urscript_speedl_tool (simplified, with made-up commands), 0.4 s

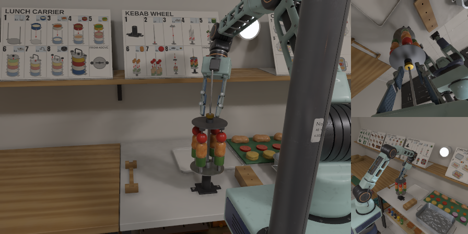R 124 293 934, -15 87 -46, 95 0 -31, 39. Base. Camera 603, 0 32 95, 100 -1 0

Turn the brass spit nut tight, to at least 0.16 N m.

speedl(in_tool([0.000, -0.002, 0.000, -0.14, 0.00, -0.26]), a=5)
rq_move(254)
set_base([0.000, 0.000, 0.000])
